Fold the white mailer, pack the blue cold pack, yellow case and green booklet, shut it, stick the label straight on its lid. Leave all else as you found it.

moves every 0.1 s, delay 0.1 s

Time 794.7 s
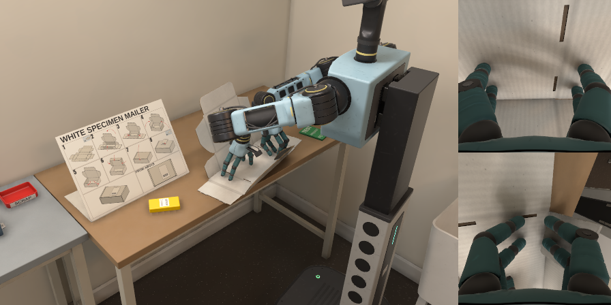C532 R552737637526595483578469446025t519479631i519521631m481519631r481479631e605665677 L511740610489599508439500421112t518566631i519433630m481434631r481566631e499654538

R516493546507500515500
R518495552506501518500m500502500 Lt501488504
R516498556504501519500 Li500516505
R508501560501501517500
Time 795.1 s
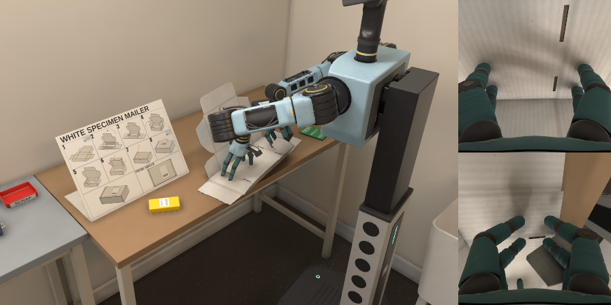C532 R556735651510599489581486444025t519479631i519521631m481520631r481479631e617662684 L511740610490599508439500421112t518566631i519433631m481434631r481566631e499654538

R499503564499501515500 Lt501487505
R485503563498500511500e515492506 Li500516505
R470503557498500507500e490495500
R458502540498500504500 Li500516505
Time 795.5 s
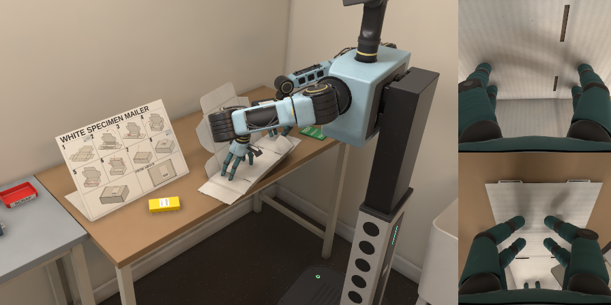C532 R555736672494599488582498443025t519479631i519521631m481521631r481479631e630659689 L511740610489599508439500421112t518567631i519433631m481434631r481566631e499654538

R453501518497500503500
R464501496497501503500 Lt501486504
R483500480497500503500
R503500472500501503500
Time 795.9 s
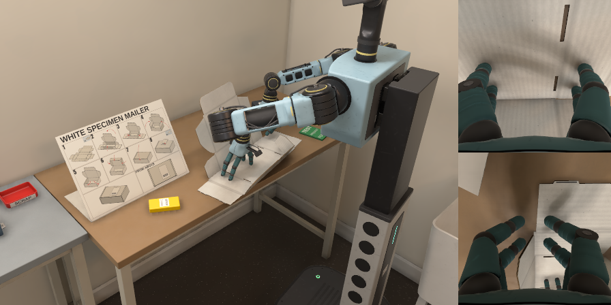C532 R542737678490598484582499443025t519479631i519521631m481521631r481479631e621660687 L511740610490599508439500421112t519566631i519433631m481434631r481566631e499654538

R517499468503501503500 Lt501486503
R519500465508501503500 Li500517505
R512499461513501504500
R500499457517501506500
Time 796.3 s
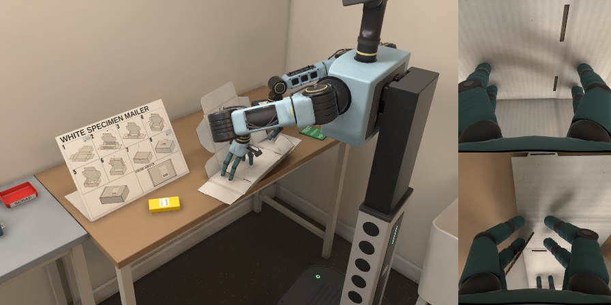C532 R546737668487599489582505442025t519479631i519521631m481521631r481477632e624660688 L511740610490599508439500421112t519565631i519433631m481434631r481566631e499654538

R488499456520501507500r500502499 Li500517505
R477500459519501508500r500503499 Lt500488504
R470501465516501507500
R468502472511501506500
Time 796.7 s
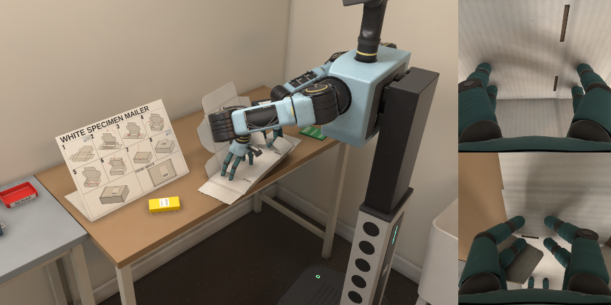C532 R542737656479597511580523444025t519479631i519521631m481521631r481479631e619662685 L511740610490599508439500421112t519565631i519434631m481434631r481566631e499654538

R469502480507500505500 Li500517505
R482497491503500503500
R503489504500500500500r500499501 Lt500489504
R517477518497500495500r500498501
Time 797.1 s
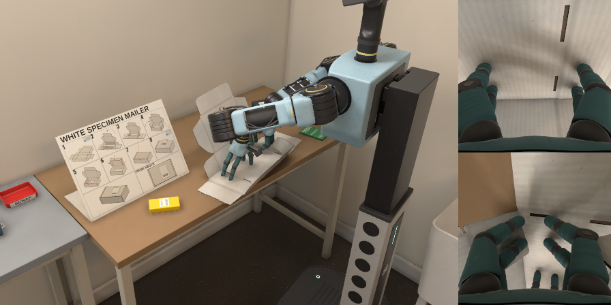C532 R533736650475595518578531446025t519479631i519521631m481521631r481481630e609665679 L511740610490599508439500421112t519565631i519434631m481434631r481566631e499654538

R521465529493500490500
R518458524490500486500t500498500i500502500m500502500r500495501
R517454506488500483500r500495500 Li500517505
R519459483489500484500t500496500i500504500m500504500r500495500 Lt501489504
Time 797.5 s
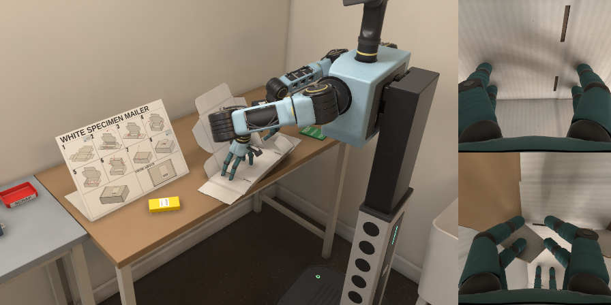C532 R540726657485598511581519444027t519478631i519521631m481522631r481479631e615660685 L511740610490599508439500421112t518565631i519434631m481434631r481566631e499654538

R522467463491500486500e490488500
R524479450494500490500m500502500 Lt501489504
R526491443
R526499440 Lt501490503
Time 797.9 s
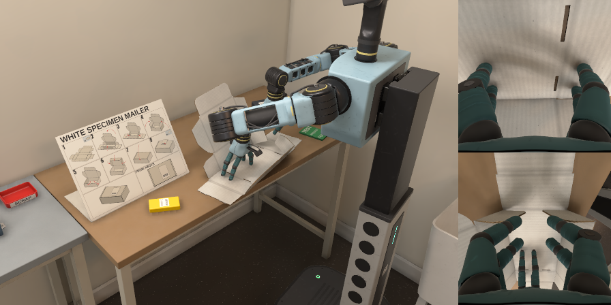C532 R547716646498600502582502443033t519475631i519525631m481525631r481475631e613655686 L511740610490599508439500421112t519566632i519434631m481434631r481566631e499654538

R526504440
R524505444 Li500516504
R521505453
R515503467
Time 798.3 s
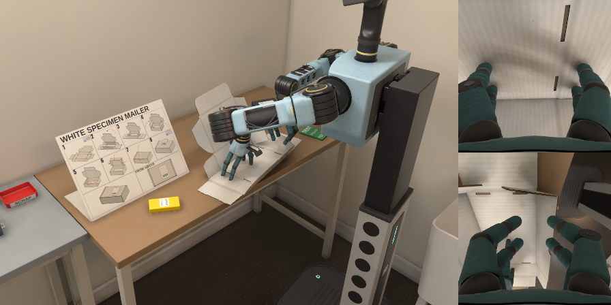C532 R555717627500600501582501443033t519475631i519525631m481525631r481475631e608659682 L511740610490599508439500421112t519566632i519434631m481434631r481566631e499654539

R509502481 Lt500490503
hold
hold
Lt500491503
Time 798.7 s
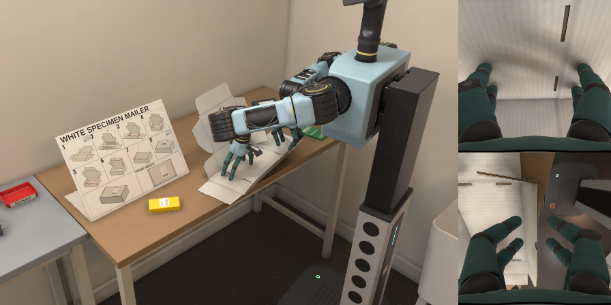C532 R558717620500600501582500443033t519475631i519525631m481525631r481475631e605661679 L511740610490599508439500421112t518566631i519434631m481434631r481566631e499654539

hold
Li500516505
hold
R499500499
R498500499 Lt501491502
hold
Li500515505
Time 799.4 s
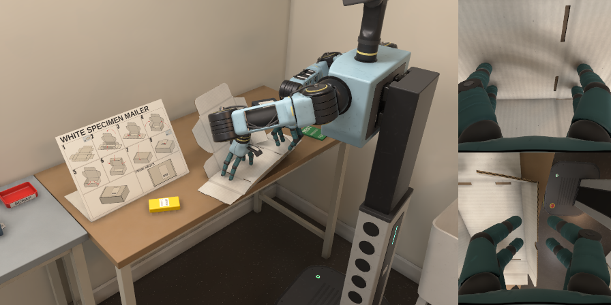C532 R558717620500600501582500443033t519475631i519525631m481525631r481475631e605661679 L511740610490599508439500421112t518566631i519434631m481434631r481566631e499654538

hold
Lt501492503
hold
R500502499t500506500i500495500m500495500r500505500
R502512498
R504524496t500506500i500495500m500495500r500505500 Li500515504
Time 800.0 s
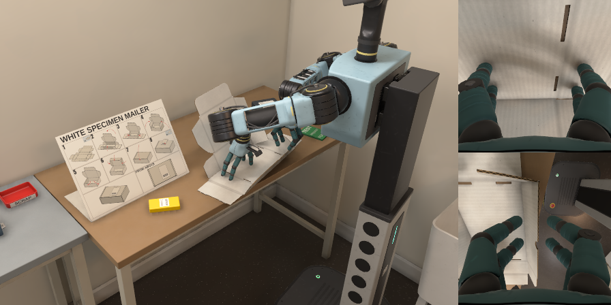C532 R558717620500600501582500443029t519478632i519523631m481523631r481476631e605661679 L511740610490599508439500421112t519566631i519434632m481434631r481566631e499654538

R503531497t500503499i500497499m500497499r500504499
R500530499t500508497i500488496m500488496r500512496 Lt500492504
R493521504t500503499i500496499m500496499r500504499
R488512508t500508497i500488496m500488496r500512496
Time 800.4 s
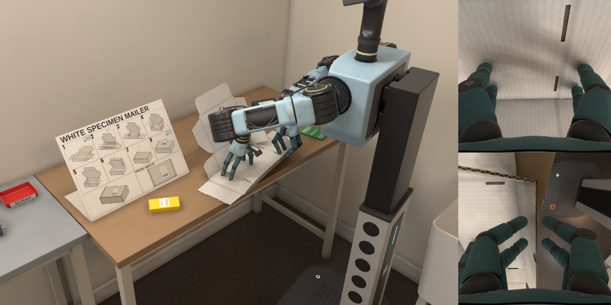C532 R558727619500600501582500443014t519485630i519515630m481516630r481484630e606664678 L511740611490599508439500421112t519566631i519435631m481434631r481566631e499654538

R484505511t500501502i500500502m500500502r500500502 Li500514504
R483502511t500501502i500504502m500499502r500501502
R487501508t500499501i500500501m500500501r500500501
Rt500509495i500484493m500485493r500515493 Lt501492502
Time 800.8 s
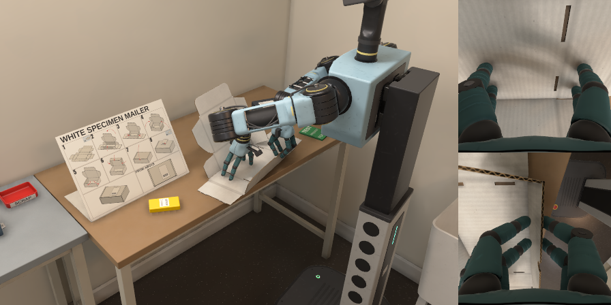C532 R553729623500600501582500443011t519487631i519515631m481514631r481487630e605665677 L511740611490599508439500421112t518566632i519435631m481434631r481566631e499654539

Rt500515491i500473486m500474486r500524486 Li500513504
Rt500510495i500481491m500482491r500516492
Rt500512493i500477485m500477485r500522485
Rt500515492i500472481m500473481r500527481
R500502500t500515491
R500504500i500473481 L500506497
R500505500 L497494495500498501500i500513503
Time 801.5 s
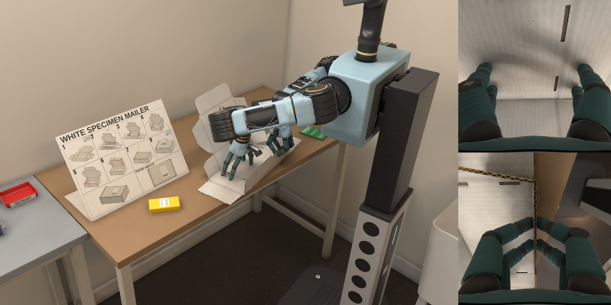C532 R552729623500600501582500443000t519494627i519507628m481507628r481494627e605665677 L511740610490599508439500421112t519566631i519434631m481434631r481566631e499654538

Rt500514492 L493479492500497501500
L488461487501496501500i500511503
L485447481501496500500t500503499i500498500
R501504499 L487445470500497499500t499506498i500490498
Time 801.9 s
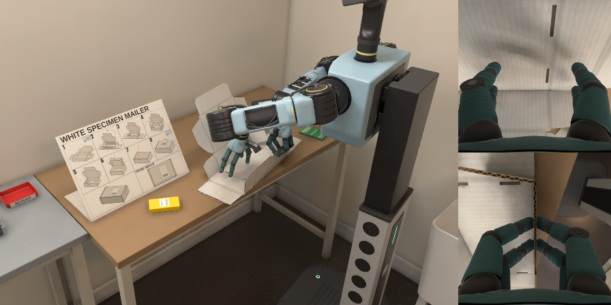C532 R552729623500600500582500443000t519494627i519507628m481507628r481494627e605665677 L508732608489599508442500419096t519559634i519446634m481434631r481566631e498651535

L491451459499499498500t499507498i500489497
L502467448497500497500
L512483440496500496500
L519494435496500495500i500498499
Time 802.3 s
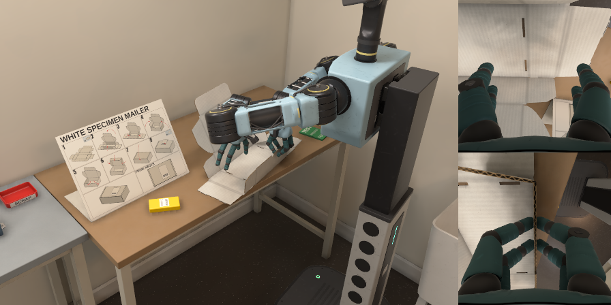C532 R552729623500600501582500443000t519494627i519507628m481507627r481494627e605665677 L506718594491599507443501418112t518566631i519436632m481434631r481566631e498644520

L522499433496500495500
L523500434496500495500
L523501436496500495500
L521501444496500495500
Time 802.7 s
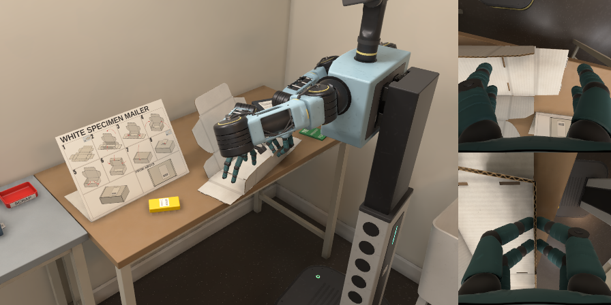C532 R552729623500600501582500443000t519494627i519507628m481507627r481494627e605665677 L513717573496600504443500418112t518566631i519434631m481434631r481566631e505641500

L517501454496500496500
L511500471497500497500
hold
hold
